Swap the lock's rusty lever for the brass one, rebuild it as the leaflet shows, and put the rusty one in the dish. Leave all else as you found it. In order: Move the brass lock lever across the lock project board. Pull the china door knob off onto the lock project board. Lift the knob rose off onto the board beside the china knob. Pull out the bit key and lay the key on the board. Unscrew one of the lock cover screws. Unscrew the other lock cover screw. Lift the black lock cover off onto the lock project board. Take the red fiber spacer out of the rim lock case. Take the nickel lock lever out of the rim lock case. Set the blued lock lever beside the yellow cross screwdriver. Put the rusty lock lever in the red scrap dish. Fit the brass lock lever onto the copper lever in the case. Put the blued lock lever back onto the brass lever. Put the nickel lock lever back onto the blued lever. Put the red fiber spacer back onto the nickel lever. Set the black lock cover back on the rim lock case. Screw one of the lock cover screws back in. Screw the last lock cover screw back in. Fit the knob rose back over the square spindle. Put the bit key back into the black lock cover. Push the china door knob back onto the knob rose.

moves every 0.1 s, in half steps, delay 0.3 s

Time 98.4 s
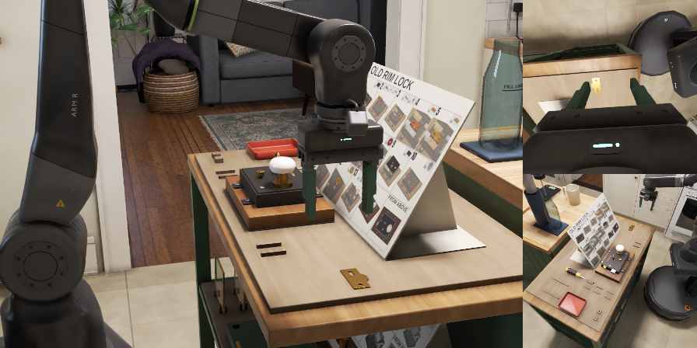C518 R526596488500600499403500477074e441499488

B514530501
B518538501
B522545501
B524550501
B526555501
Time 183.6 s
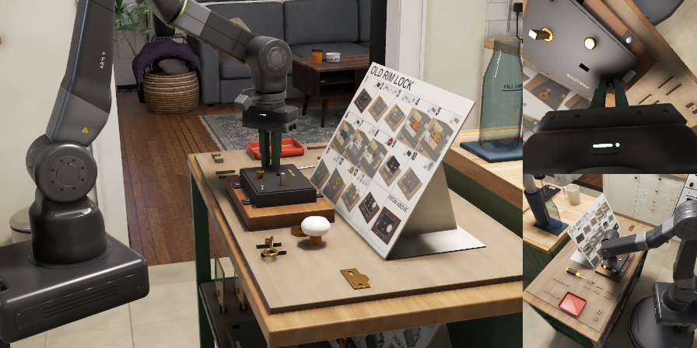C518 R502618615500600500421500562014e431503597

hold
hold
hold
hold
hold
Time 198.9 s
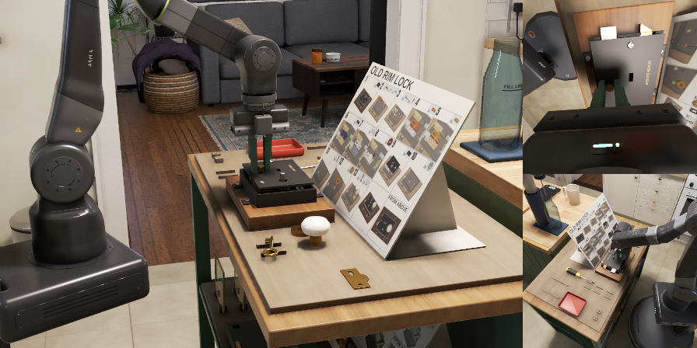C518 R497615597500600500598500522015e424500590

R504474575
R506490595
R505494601
R507498603
R507498603
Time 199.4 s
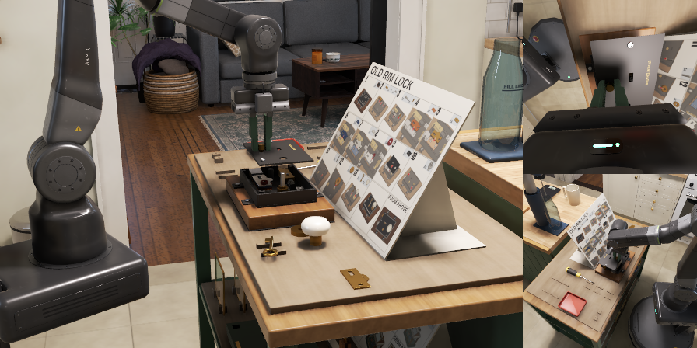C518 R498606611500600499598500522015e421500592

R505498604
R505496604
R507496603
R509498603
R512498603
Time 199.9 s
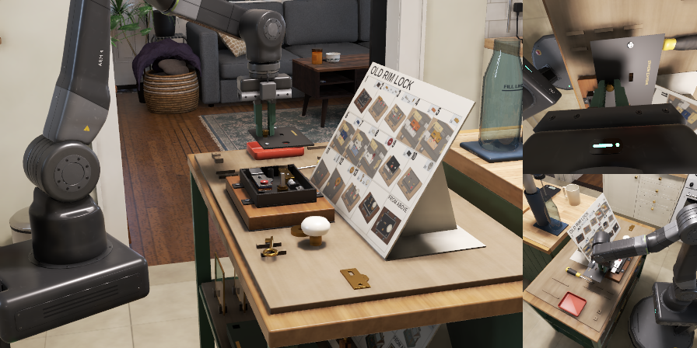C518 R500606639500600499598500522015e428503603

R518496601
R531496595
R546496590
R561498580
R573498566
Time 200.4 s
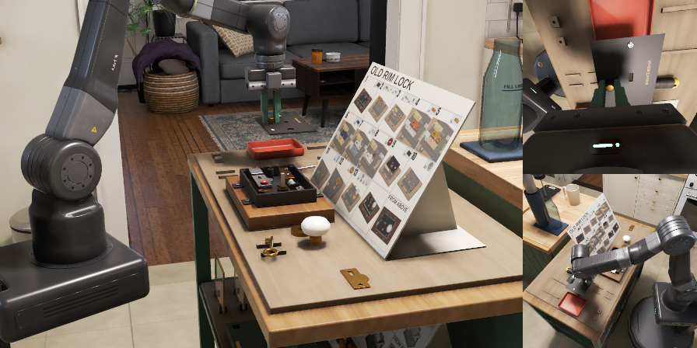C518 R505606667500600499598500522015e436510619

R584500554
R587506546
R579528537
R566554528
R541572517
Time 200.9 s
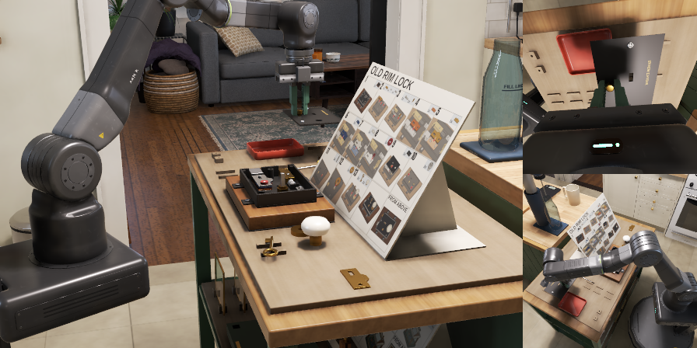C518 R526607685499600499598501522015e452526634

R518578506
R503560500
R499538498
R497522497
R499512498
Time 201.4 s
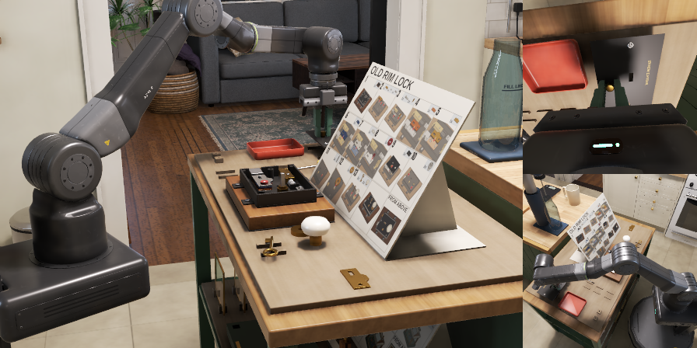C518 R536626690500600500598500522015e462539641

R499502498
hold
hold
hold
R499500498500500500513
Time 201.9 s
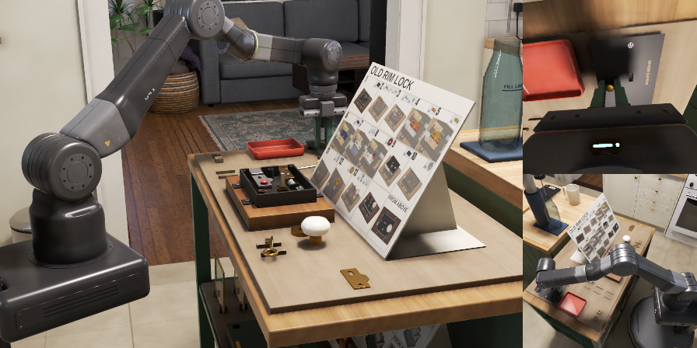C518 R536630690500600500598500522015e463540642

hold
hold
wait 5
R499492498500512500500
R499484498500524500500
R499474498500538500500
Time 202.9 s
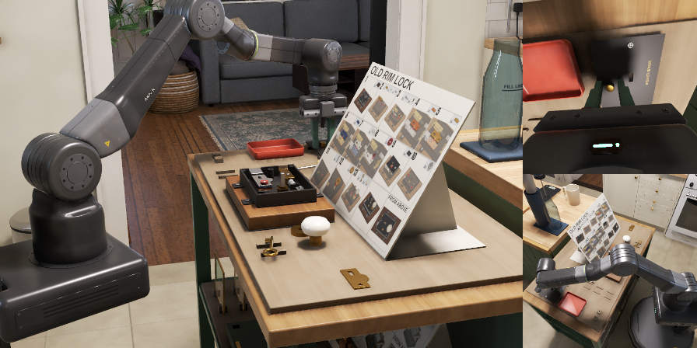C518 R536630690500600500598500522028e463540642

R497464497500546500500
R495436488500532500500
R490416477500516500500
R483426459500530500500
R477452443500552500497
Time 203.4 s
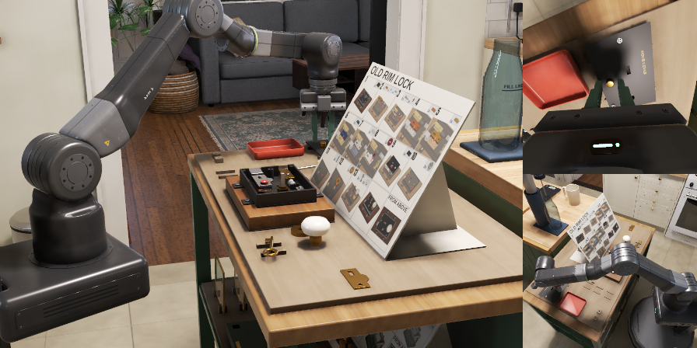C518 R536623689500600500600500493028e461537640

R473474428500564500500
R468488420500570500500
R465496414500572500500
R466498411500572500500
R464498409500572500500
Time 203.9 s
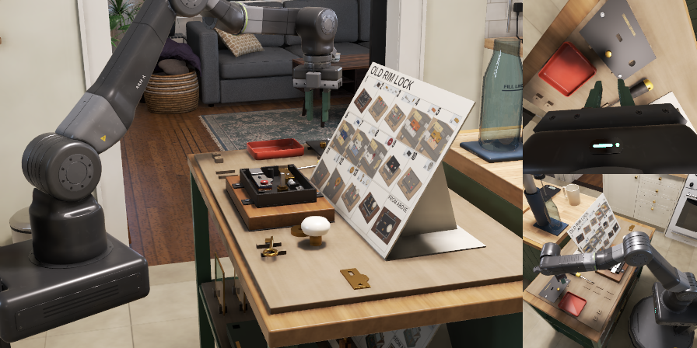C518 R530609675500600500588500452025e453523628

R464496409498572501500
R464496412498572501500
R464498412500572500500
R464498409500572500500
R464498409500572500500
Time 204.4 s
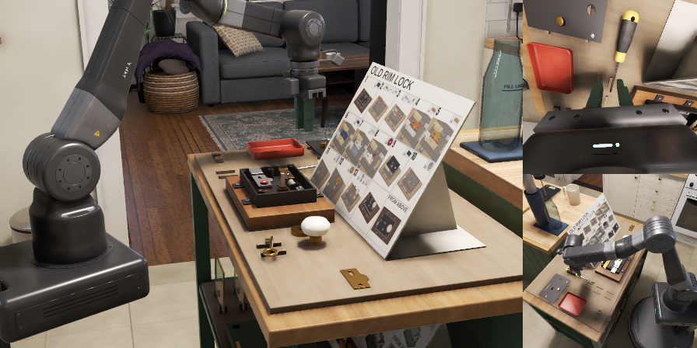C518 R521609651500600500537500407025e443511613

R464498412500572500500
R464498412498572501500
R463498411498572501500
R464500412499572498500
R465500414499572498500
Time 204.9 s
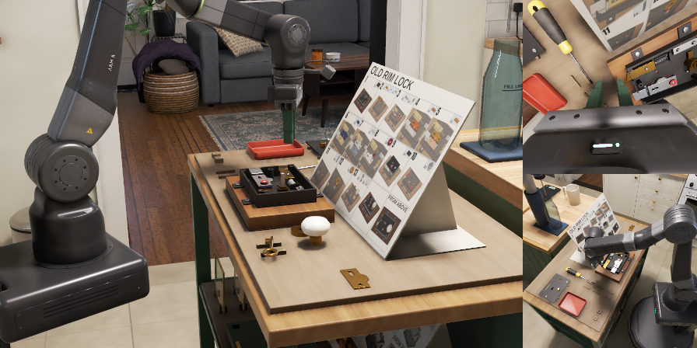C518 R512609629501600500476500403025e435505603

R466500418500570500500
R471504427500568500500
R476508441498564501500
R485516461498552501500
R490518477500536500500
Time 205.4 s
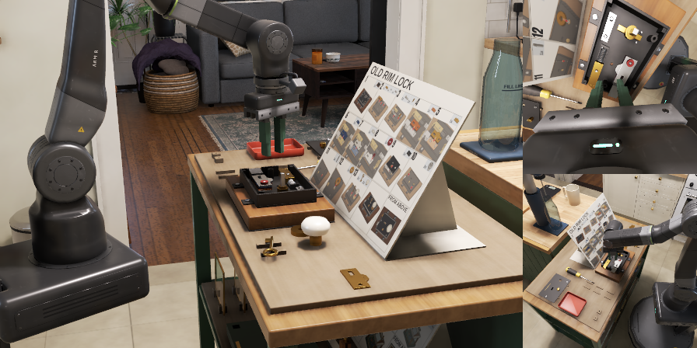C518 R502609603501600500416501445025e424500591

R494512490500518500500
hold
hold
hold
hold
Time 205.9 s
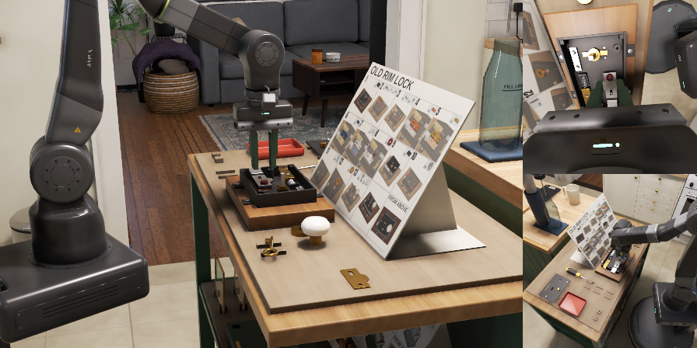C518 R499613595500600500402500478025e424500589

hold
R498500501
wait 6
R500512500
R500526500
R499530498
R497526500
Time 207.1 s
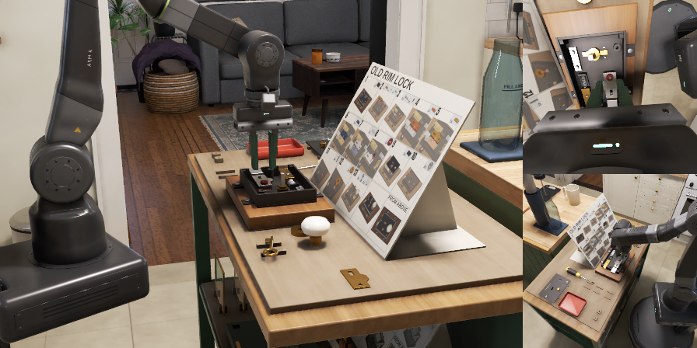C518 R499614596500600500403500478025e425500590

R497520500
R500514500
hold
hold
R497498500
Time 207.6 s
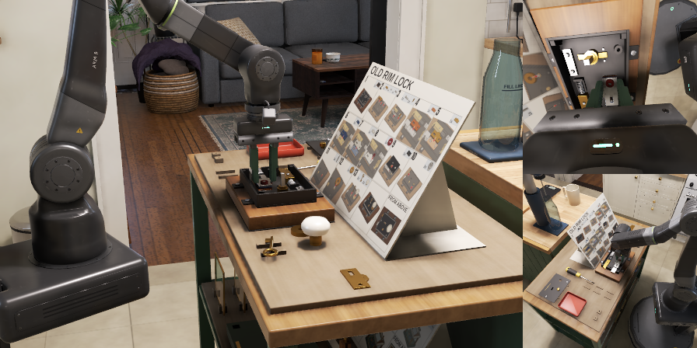C518 R499620596500600500403500478025e429501591

hold
R497500500499500498496
hold
R500498500500500500500
R500498500
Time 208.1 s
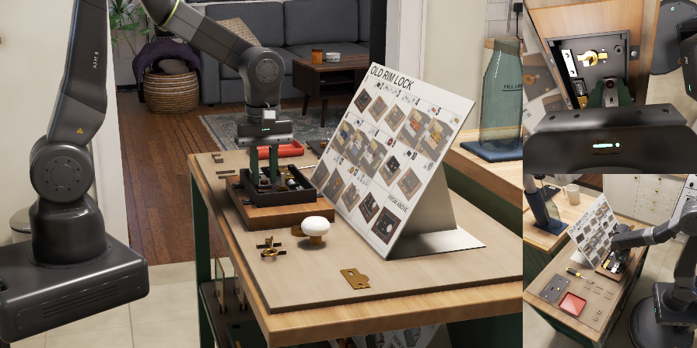C518 R499621595500600500403500478025e429501591

R497500500500500500496
R497500500
R500498500500500500496
hold
R497500500500500500496
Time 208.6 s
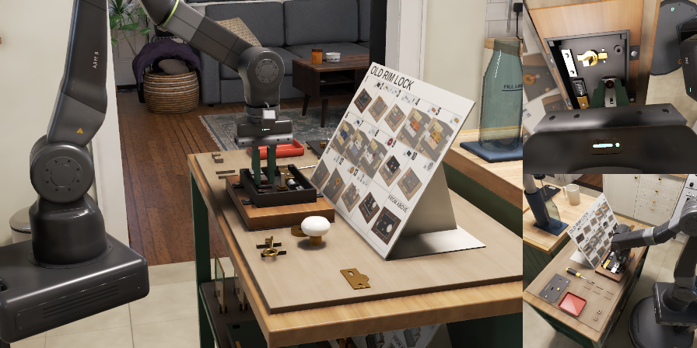C518 R499621595500600500403500478017e429501591

hold
hold
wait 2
R500484500
R498470504
R491468529
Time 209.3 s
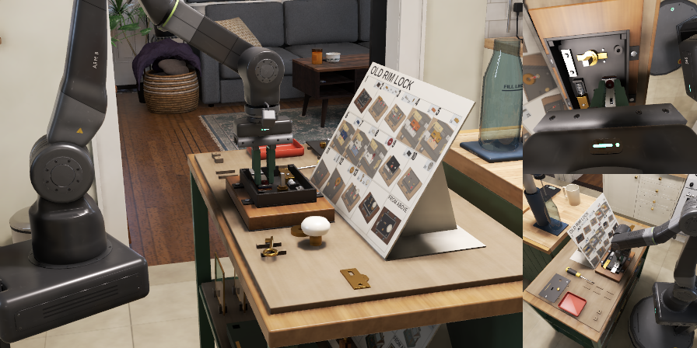C518 R499621595500600500403500478015e429501591

R483472557
R477482578
R474492589
R473498594
R473504594
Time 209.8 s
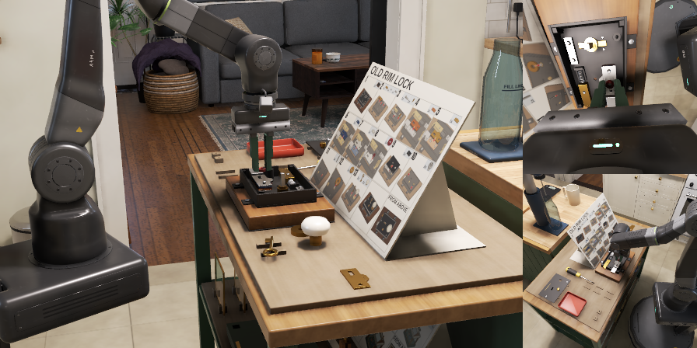C518 R497614604500600499403500478015e423500592

R475522587
R477540578
R485560550
R493570522
R497560505
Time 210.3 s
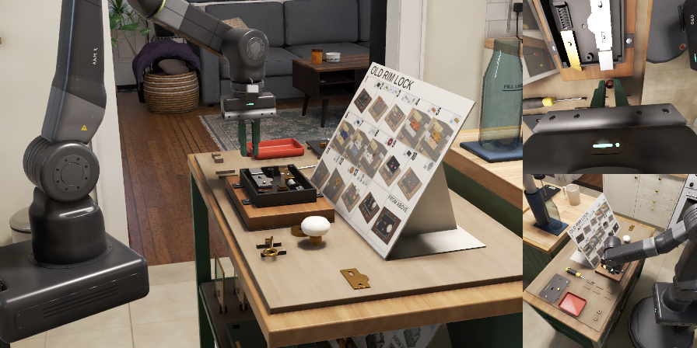C518 R490616627500600499403500478015e423501598

R500542500
R499526498
R499516498
R499506498
R499502498
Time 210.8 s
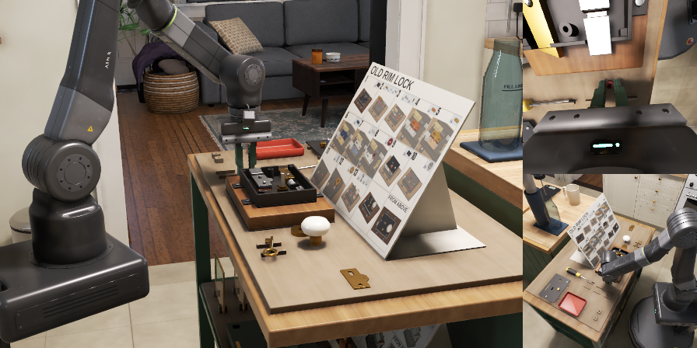C518 R489632634500600499403500478015e432505608

hold
hold
R499500498500500500511
hold
hold
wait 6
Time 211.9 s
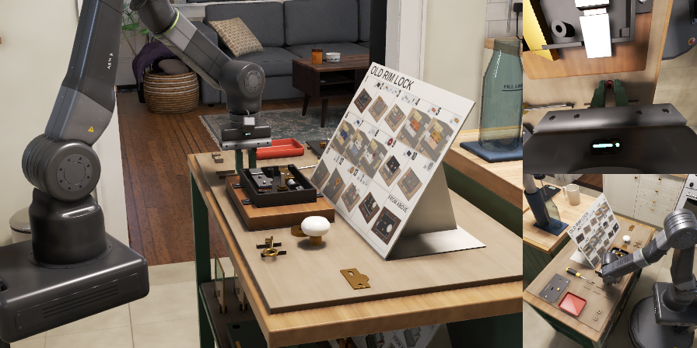C518 R489633634500600500403500478015e432505609

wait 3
R500486500
R500474500
R499462498
R497452497
R501436486
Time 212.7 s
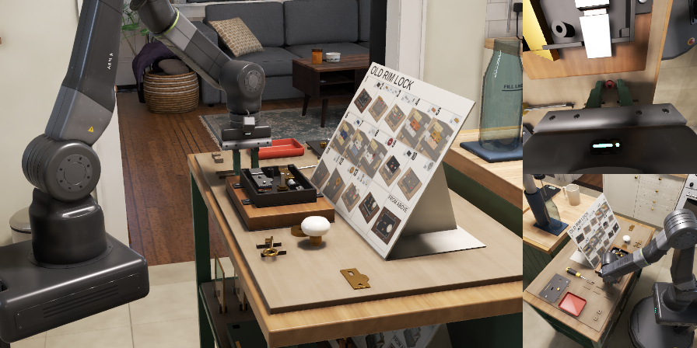C518 R489632634500600499403500478026e431505607

R508424469
R516438442
R520462416500500500507
R526482404
R527496400
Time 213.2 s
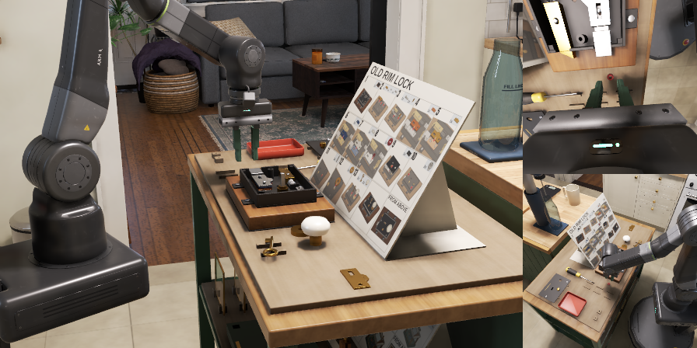C518 R490616629500600500403500478026e422500598

R527504400
R524506405
R518514429
R510518457
R504514480
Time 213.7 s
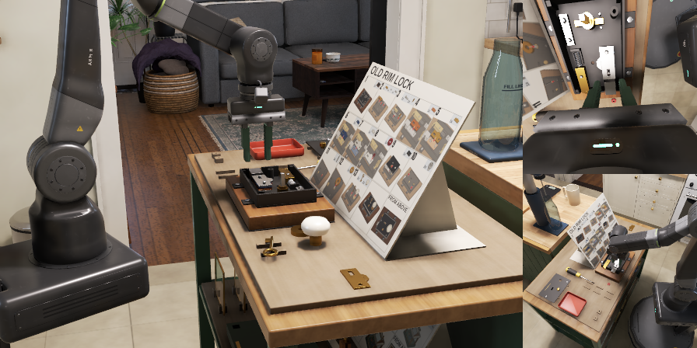C518 R497613603500600500403500478033e423500590

hold
hold
hold
hold
hold
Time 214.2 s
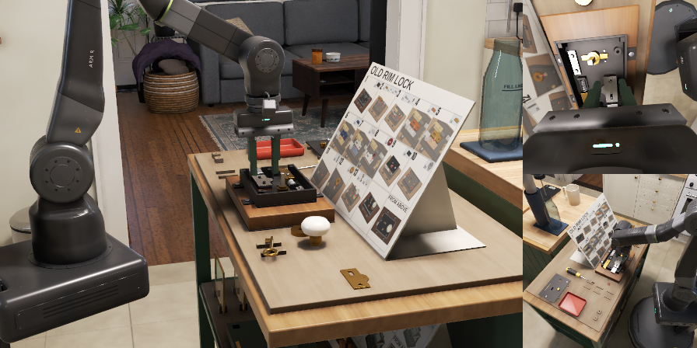C518 R499615594500600500403500478033e426500590

hold
R499512498
R499522498
R500522500
R498518501
R497514500
R500510500
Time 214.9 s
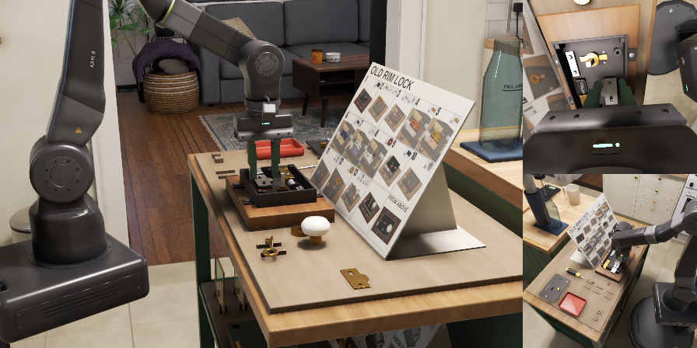C518 R499619594500600500403500478033e428501590

R500506500
hold
R497498500
hold
hold
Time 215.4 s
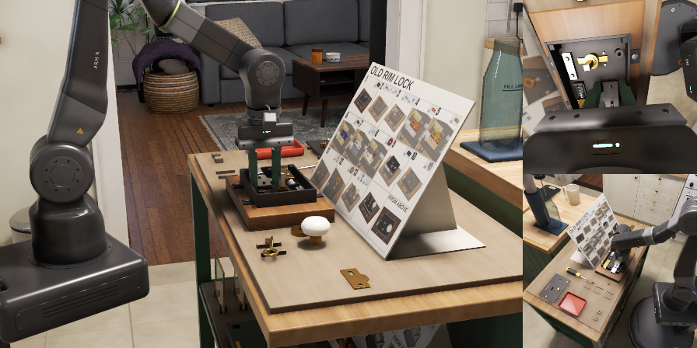C518 R499622594500600500403500478033e430502591

hold
R498500501500500500493
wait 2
R499498498
R499498498500500500493
hold
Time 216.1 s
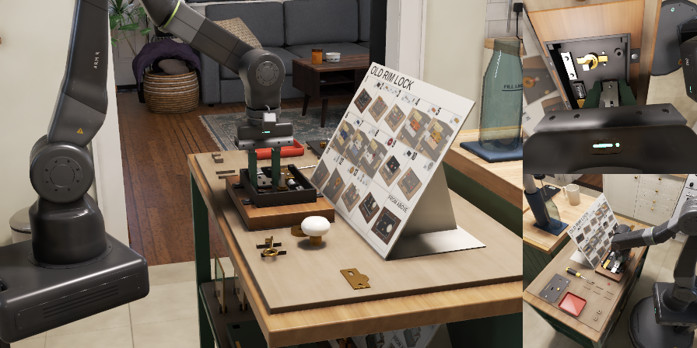C518 R499622595500600500403500478028e430502591

hold
R498498501500500500504
hold
hold
R499500498
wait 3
R497492500
R497484500
R498478501
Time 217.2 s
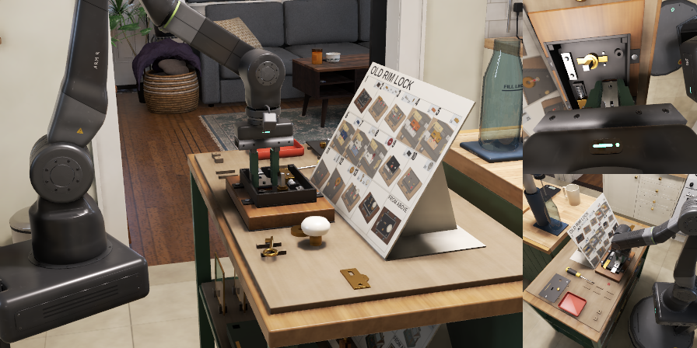C518 R499622594500600500403500478028e430502591

R497476505
R486472530
R471470559
R460480582
R455492594
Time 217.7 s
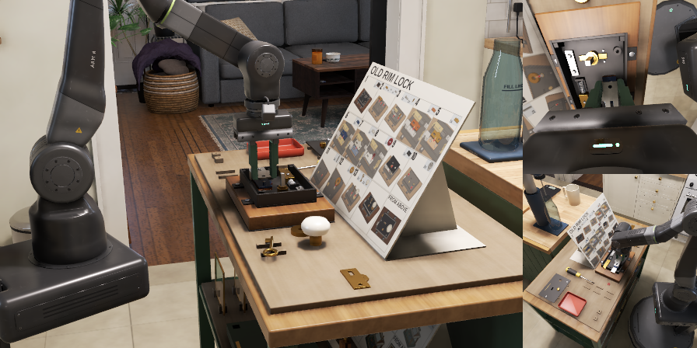C518 R498616597500600500402500478028e425500590

R451498600
R450502598
R452512594
R455524589
R467544568
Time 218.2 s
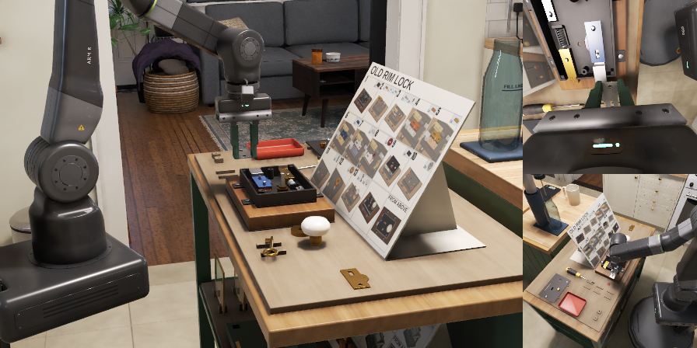C518 R486614622500600499403500478028e418499594

R480560544
R490562522
R495552507
R498534501
R499520498
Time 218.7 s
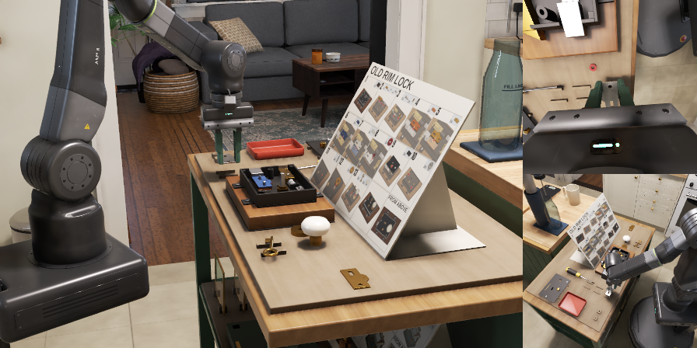C518 R479626638500600499403500478028e423502605

R499508498
hold
hold
hold
hold
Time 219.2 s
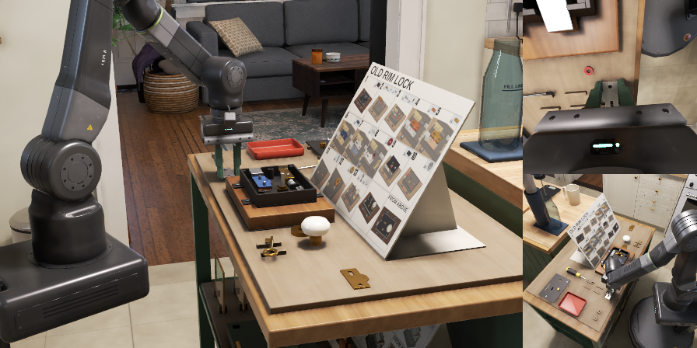C518 R478632638500600500403500478028e425503608

hold
hold
R499500498500500500510
R499500498500500500508
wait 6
R500488500
R500472497
R502446493
R507426483
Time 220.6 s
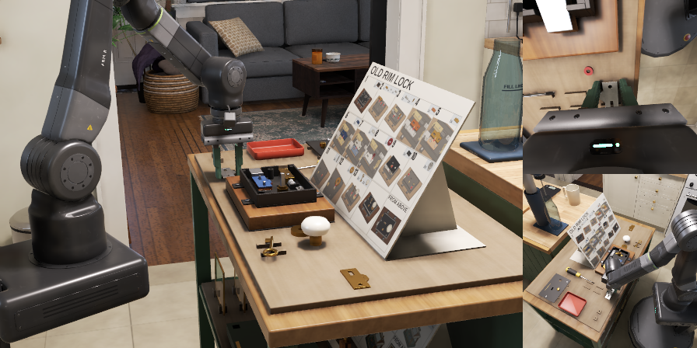C518 R478631638500600499403500478036e425503607

R517426459
R530440434500502500497
R539466416
R542488408
R545498406
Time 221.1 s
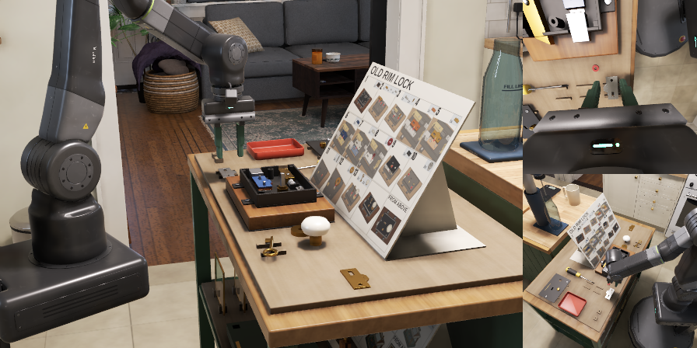C518 R481615632500600500402500478036e417499596

R545500406
R543504405
R539506411
R532514433
R520520459
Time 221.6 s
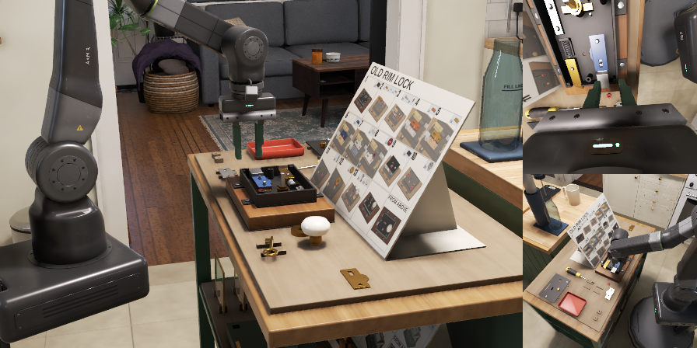C518 R492612610500600500402500479033e419499591

R508514482
hold
hold
hold
hold
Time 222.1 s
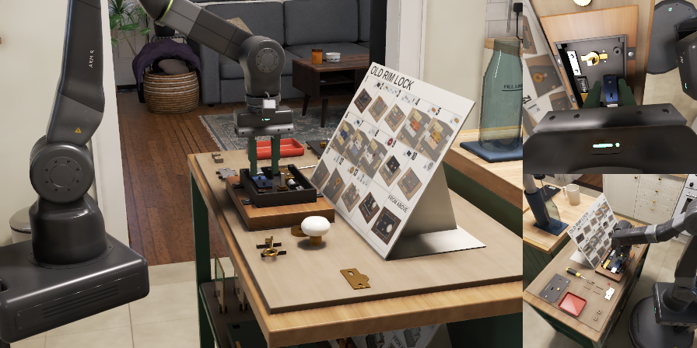C518 R499615594500600500402500478033e426500589

hold
R498500501500498500500
hold
R498500501500500500500
hold
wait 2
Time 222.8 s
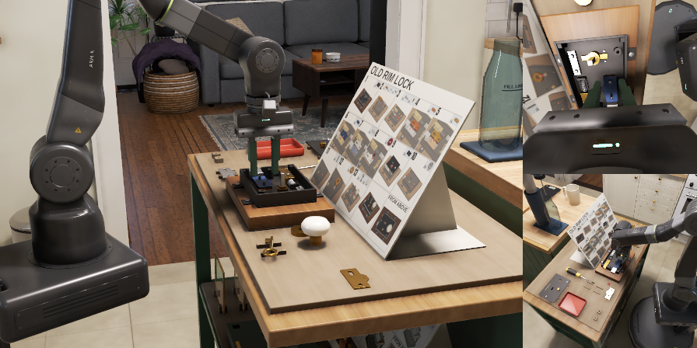C518 R499616594500600500402500478033e426500590

R499498498
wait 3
R498512501
R500524500
R499526498500498500500
R499520498
R497516500
R498512501
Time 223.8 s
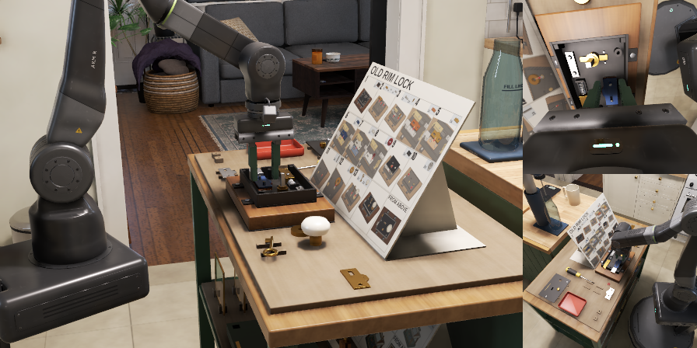C518 R499620594500600500403500477033e429501590

hold
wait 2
R499498498500500500493
hold
hold
R498500501
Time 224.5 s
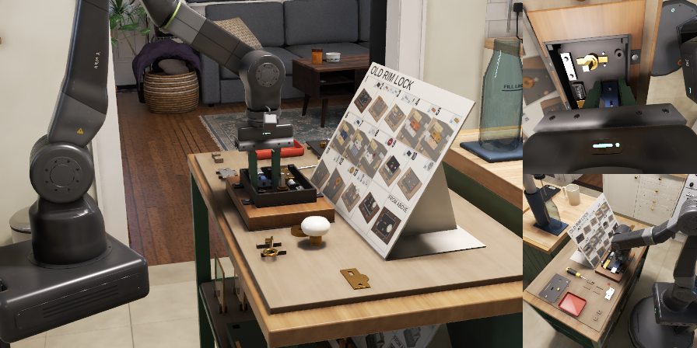C518 R499622594500600500403500477033e430502591

hold
R498500501500500500493
hold
hold
R499500498500500500504
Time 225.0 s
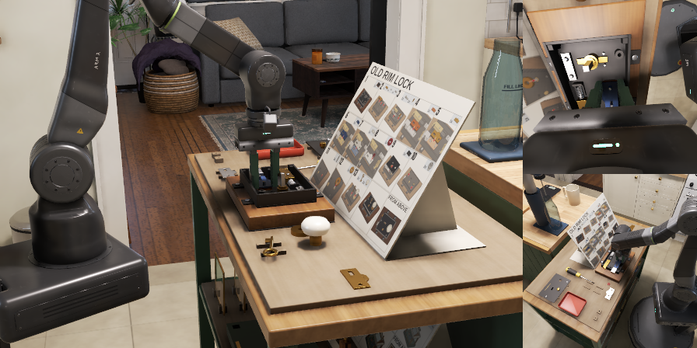C518 R499622594500600500403500477028e430502591

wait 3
R498500501
hold
hold
R498492501
R498482501
R499474498
R498472504
R495470534
R494470566
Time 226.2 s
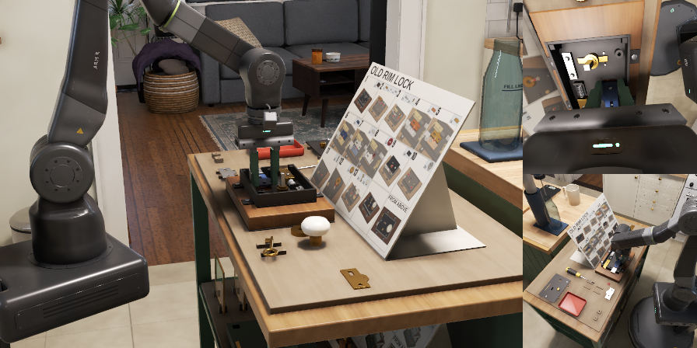C518 R499620594500600500403500477028e428501590

R492480592
R491492603
R490498608
R489502610
R488512605503502500500
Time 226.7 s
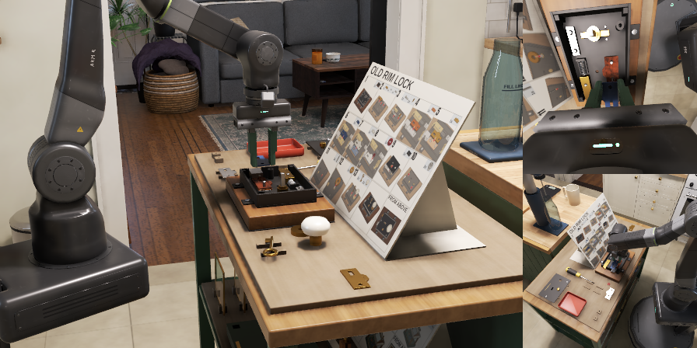C518 R498613610500600499403500477028e425501595

R490526596
R495546573
R496560548
R497560524
R498550507
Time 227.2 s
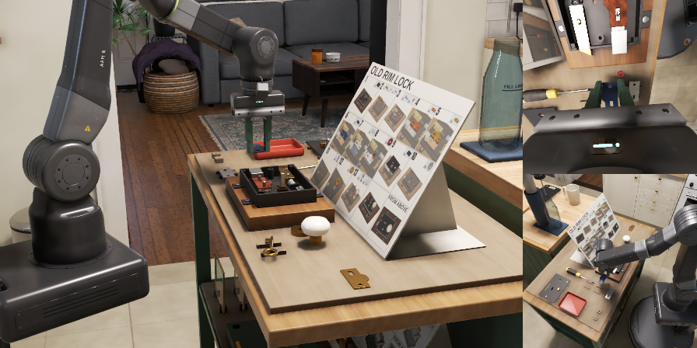C518 R496618638500600500402500478028e430504606

R497534500
R499520498
R499508498
hold
hold
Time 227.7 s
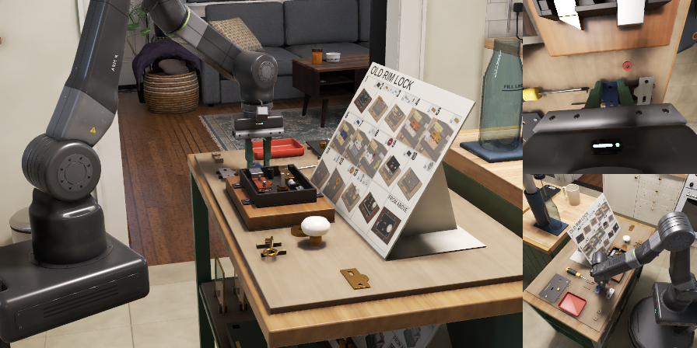C518 R495630642500600500402500478028e436508612

R499500498499500498510
R499500498499500498508
hold
hold
hold
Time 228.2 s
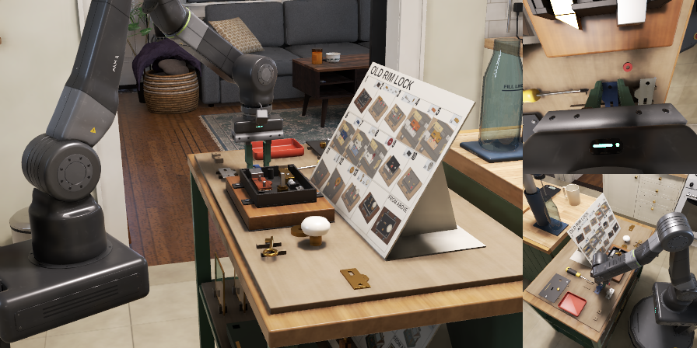C518 R495631642500600500402500478028e436508613

hold
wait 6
R499488498
R499472496
R501444492
R500424482
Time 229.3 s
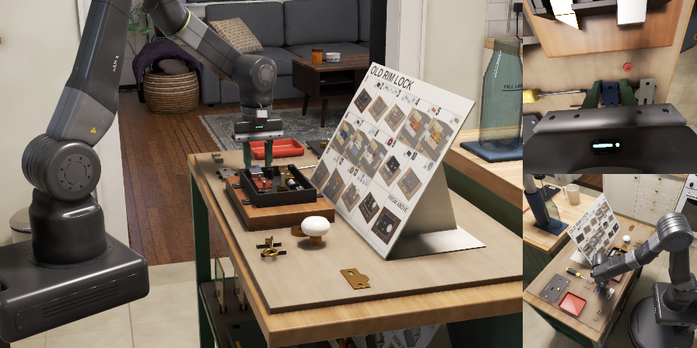C518 R495631642500600500402500478036e436508612

R501424455
R504440428500500500497
R508466408
R509486400
R506498397498500501500
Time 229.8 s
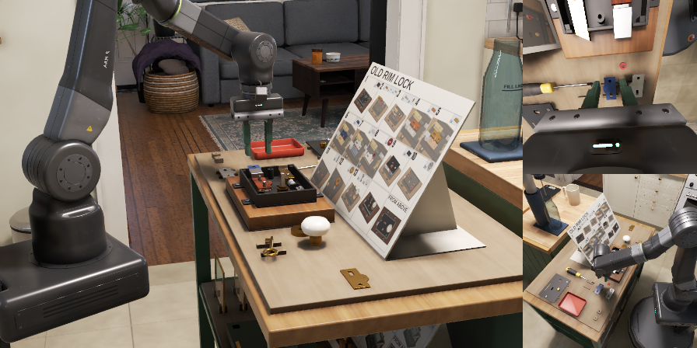C518 R496615635501600500402501478036e426502601

R506500397
R506502397
R507506404
R505514427
R503520455
